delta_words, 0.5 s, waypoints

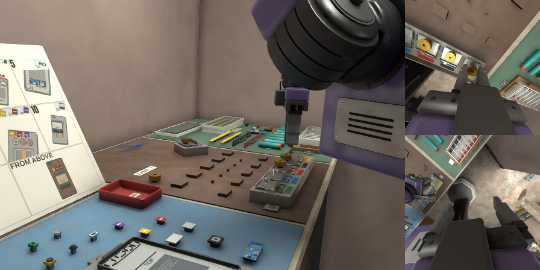R 437 -56 926, 0 100 0, 86 0 51, 94. L 219 183 844, 0 100 0, 12 0 99, 23. Base. Camera 252, 1 21 98, 100 -3 0

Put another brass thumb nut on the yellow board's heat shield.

R right 0 L right 2 down 5 ccw 1 close 11 B500500500
